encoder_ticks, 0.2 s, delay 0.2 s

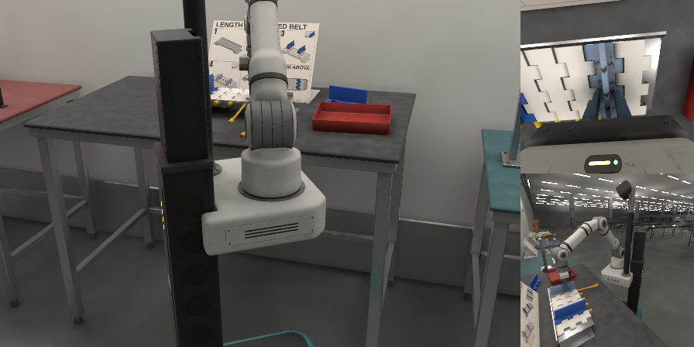R joints -77 39 80 0 61 21, 197 606 82, 0 -1 -100, 83 -55 0, 26. Torso joints 461. Base. Camera -295 -1187 585, 24 88 -40, 96 -27 -2
1168,2495,2963,2046,2737,2288,26,461,0,0,2048

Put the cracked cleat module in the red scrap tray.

1168,2496,2962,2046,2737,2288,0,461,0,0,2048
